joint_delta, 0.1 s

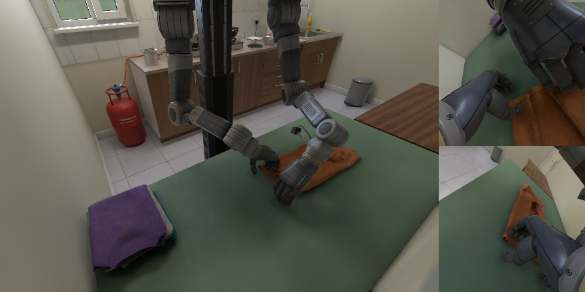R joints 22 14 -40 83 49 -85 -80, 384 -26 819, -1 7 -100, -11 99 7, 43, tips 15 18 125, 21 76 126, 4 75 125, -12 76 121, -27 78 109. L joints -5 34 -18 54 45 -73 -71, 515 -14 818, 0 0 -100, -11 99 0, 43, tips 15 -18 124, 21 -76 125, 4 -76 125, -13 -77 122, -28 -78 109. Torso joints 658. Base. Camera 831 -383 1354, -73 30 -61, 40 92 -2

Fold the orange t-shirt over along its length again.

R499501500497501502500501t500500500m500500500r500500500l500499500 L500499501495501504495499t500499501i500500500m500500500r500500500l500500500 B500500500
